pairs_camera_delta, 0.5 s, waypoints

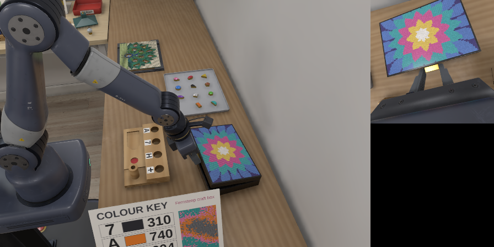R 29 97 875, 35 60 72, 27 67 -69, 36. Base. Camera 758, -2 -71 -70

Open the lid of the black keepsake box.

position x=+36 y=-64 z=-47 rotation rx=+0.4 ry=+0.4 rz=-0.1 grip=-3 | base forward=+0 left=+0 turn_left=+0.0
